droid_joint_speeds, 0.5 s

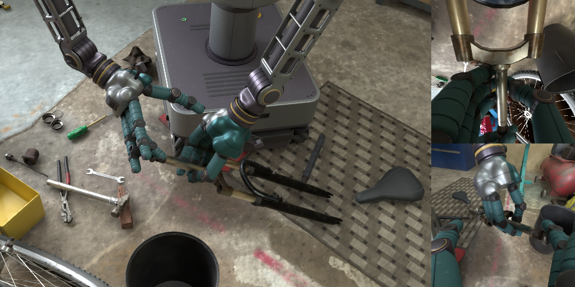R joints 75 91 13 83 -128 -46 84, 485 -280 398, 60 71 -37, 78 -62 9, 197, tips 0 -115 232, 37 164 207, 0 110 236, -37 167 204. L joints -5 106 2 70 102 9 78, 573 -243 298, 8 -51 -86, 99 -2 10, 0, tips 0 11 231, 37 -8 234, 0 -11 235, -37 -4 234. Torso joints 16. Camera 1372 -420 1402, -62 18 -76, 20 98 7

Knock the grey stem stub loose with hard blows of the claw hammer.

[0.13, 0.05, 0.12, 0.09, 0.11, -0.06, -0.01, 0.00, 0.000, 0.000, 0.000, 0.000, 0.000, 0.000, 0.000, 0.001, -0.002, 0.000, -0.006, 0.004, 0.00, 0.00, 0.00, 0.00, 0.01, 0.00, -0.01, 1.00, 0.000, 0.000, 0.000, 0.000, 0.000, 0.000, 0.000, 0.000, 0.000, 0.000, 0.000, 0.000, 0.001]
